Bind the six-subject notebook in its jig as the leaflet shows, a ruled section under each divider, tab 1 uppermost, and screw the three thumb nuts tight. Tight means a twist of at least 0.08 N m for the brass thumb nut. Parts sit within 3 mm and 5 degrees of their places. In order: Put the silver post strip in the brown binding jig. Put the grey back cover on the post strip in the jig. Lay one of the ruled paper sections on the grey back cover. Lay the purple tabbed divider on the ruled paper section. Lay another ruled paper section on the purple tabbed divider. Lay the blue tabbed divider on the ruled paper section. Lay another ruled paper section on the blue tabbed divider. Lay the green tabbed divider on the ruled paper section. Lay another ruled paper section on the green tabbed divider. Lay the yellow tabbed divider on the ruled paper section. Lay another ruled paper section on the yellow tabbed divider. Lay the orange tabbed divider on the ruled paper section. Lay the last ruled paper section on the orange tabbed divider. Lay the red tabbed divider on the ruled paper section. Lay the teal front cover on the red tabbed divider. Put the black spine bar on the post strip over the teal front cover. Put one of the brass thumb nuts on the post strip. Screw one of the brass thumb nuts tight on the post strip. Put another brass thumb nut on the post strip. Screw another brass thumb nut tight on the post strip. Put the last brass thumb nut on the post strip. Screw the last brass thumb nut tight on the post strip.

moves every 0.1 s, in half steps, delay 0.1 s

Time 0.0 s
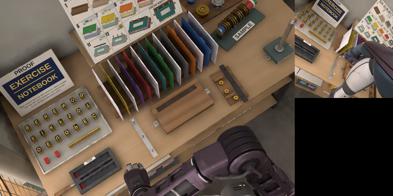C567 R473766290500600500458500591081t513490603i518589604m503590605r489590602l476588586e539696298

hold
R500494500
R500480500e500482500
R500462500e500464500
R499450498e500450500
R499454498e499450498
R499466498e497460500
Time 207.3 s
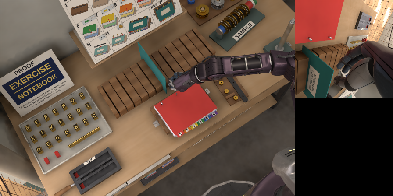C567 R503804394449556565445537425013t513526604i520552606m505552605r492534555l482533549e602765382

R461482531471528508500
R459486532471530508500
R459490532469530506500
R459496532469530506500
R462506530471528508500
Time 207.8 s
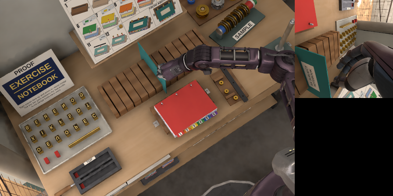C567 R493801403461571559425513435013t513526604i520552606m505552605r492534555l482533549e592765381

R466520527472526507500
R477536519481518505500
R487552510491510502500e481522492
R497558502e492524493
R499554498e495522494
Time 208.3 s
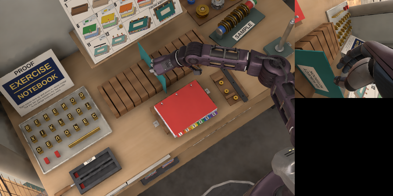C567 R487809408467579552416500446013t513526604i520552606m505552605r492534555l482533549e583769380

R500534497
hold
hold
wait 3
R499498496
R499496496
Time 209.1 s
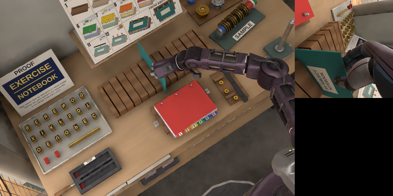C567 R487815408467579552416500446013t513526604i520552606m505552605r492534555l482533549e583772379

hold
hold
hold
Rt500504500i500494499m500496500
Ri500494499
Rt500504500i500495500m500496500
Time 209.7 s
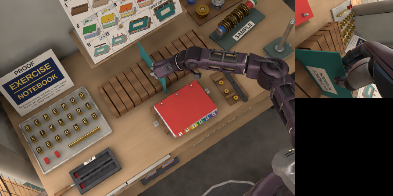C567 R487814408467579552416500446009t513528604i520549605m505550605r492534555l482533549e583772379

Rt500504500i500496500m500496500
Rt500504500i500496500m500496500
Rt500504500i500496500m500496500
Rt500501500i499500500m500499500
Rt501514494i497493497m499495497r500500499
